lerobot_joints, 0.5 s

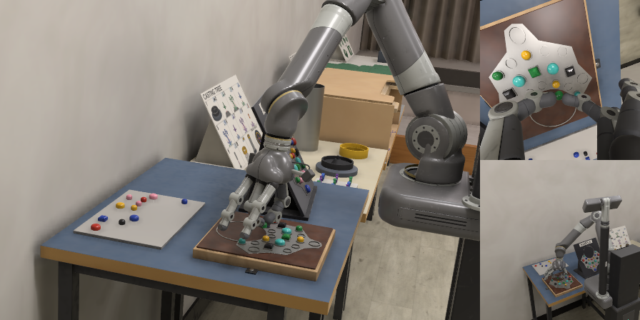R joints 22 29 65 128 -49 43 -11, 407 267 910, 5 13 -99, 36 92 14, 8, tips 0 -18 158, 30 111 167, 0 13 161, -30 110 167. Torso joints 721. Camera 74 1777 1525, 24 -93 -29, -96 -28 8
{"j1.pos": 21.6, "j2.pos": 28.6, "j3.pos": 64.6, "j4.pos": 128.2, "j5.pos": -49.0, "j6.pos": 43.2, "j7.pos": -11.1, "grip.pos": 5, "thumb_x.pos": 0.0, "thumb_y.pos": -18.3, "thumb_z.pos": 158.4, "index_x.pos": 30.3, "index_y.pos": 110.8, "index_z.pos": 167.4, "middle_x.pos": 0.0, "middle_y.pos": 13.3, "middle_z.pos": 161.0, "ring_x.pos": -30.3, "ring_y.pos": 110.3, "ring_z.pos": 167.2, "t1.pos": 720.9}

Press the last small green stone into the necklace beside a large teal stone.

{"j1.pos": 9.8, "j2.pos": 25.4, "j3.pos": 61.0, "j4.pos": 133.7, "j5.pos": -49.0, "j6.pos": 36.7, "j7.pos": 6.4, "grip.pos": 0, "thumb_x.pos": 0.0, "thumb_y.pos": -15.5, "thumb_z.pos": 157.2, "index_x.pos": 30.3, "index_y.pos": 111.4, "index_z.pos": 167.2, "middle_x.pos": 0.0, "middle_y.pos": 8.4, "middle_z.pos": 158.6, "ring_x.pos": -30.3, "ring_y.pos": 110.4, "ring_z.pos": 167.1, "t1.pos": 720.9}
